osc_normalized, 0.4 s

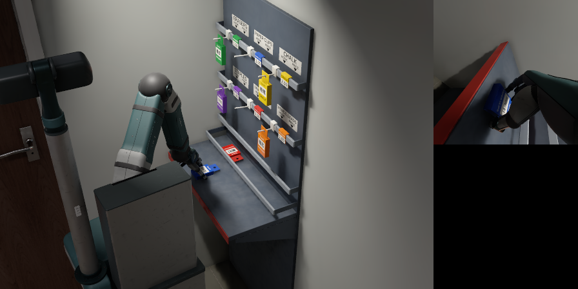R 374 -412 15, -15 -49 -86, 96 -29 0, 46, tips 15 5 124, 15 89 126, 6 43 74. Base. Camera -1113 344 1287, 72 -40 -57, -50 -86 -3

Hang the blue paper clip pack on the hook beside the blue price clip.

[0.000, 0.000, 0.000, 0.000, 0.000, 0.000, 0.24, -0.003, 0.041, 0.000, 0.000, -0.036, 0.000, 0.000, 0.000, 0.000, 0.000, 0.000, 0.000]
